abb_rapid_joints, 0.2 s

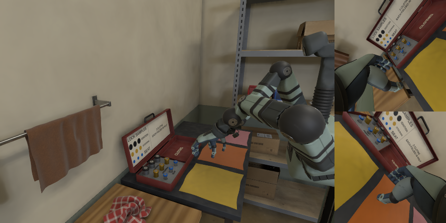R joints 158 -11 34 124 23 0 27, 451 -34 101, -1 0 -100, 100 0 -1, 52, tips 13 7 104, 18 72 105, 3 72 105, -10 72 102. L joints 154 46 53 125 66 -6 -16, 456 215 198, 0 0 -100, -100 0 0, 52, tips 13 -7 105, 18 -72 106, 4 -72 105, -10 -73 102. Torso joints 599. Base. Camera 284 934 616, 41 -86 -30, -91 -42 -2
T_ROB_R: MoveAbsJ [158.0,-10.9,34.2,123.5,23.4,-0.1,27.4], vmax, fine, tool0;
T_ROB_R: g_MoveTo 52.2;
T_ROB_R: Set_thumb [12.7,7.0,104.4];
T_ROB_R: Set_index [17.7,71.8,105.1];
T_ROB_R: Set_middle [3.3,71.6,104.8];
T_ROB_R: Set_ring [-10.1,72.1,102.3];
T_ROB_L: MoveAbsJ [154.1,45.9,53.1,125.1,66.1,-5.9,-15.6], vmax, fine, tool0;
T_ROB_L: g_MoveTo 51.8;
T_ROB_L: Set_thumb [12.6,-7.3,104.8];
T_ROB_L: Set_index [17.6,-71.5,105.5];
T_ROB_L: Set_middle [3.5,-71.9,105.3];
T_ROB_L: Set_ring [-10.4,-72.5,102.1];
Set_torso [598.9];
Set_base [0.0,0.0,0.0];

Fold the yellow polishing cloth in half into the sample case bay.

T_ROB_R: MoveAbsJ [153.9,-11.4,41.9,121.7,31.6,0.1,30.6], vmax, fine, tool0;
T_ROB_R: g_MoveTo 52.6;
T_ROB_R: Set_thumb [12.7,7.5,104.4];
T_ROB_R: Set_index [17.6,72.0,105.1];
T_ROB_R: Set_middle [3.3,71.4,104.8];
T_ROB_R: Set_ring [-10.1,72.2,102.3];
T_ROB_L: MoveAbsJ [149.9,47.8,50.8,131.7,63.9,2.4,-11.9], vmax, fine, tool0;
T_ROB_L: g_MoveTo 52.2;
T_ROB_L: Set_thumb [12.7,-7.0,104.8];
T_ROB_L: Set_index [17.6,-71.3,105.5];
T_ROB_L: Set_middle [3.5,-71.7,105.3];
T_ROB_L: Set_ring [-10.4,-72.3,102.1];
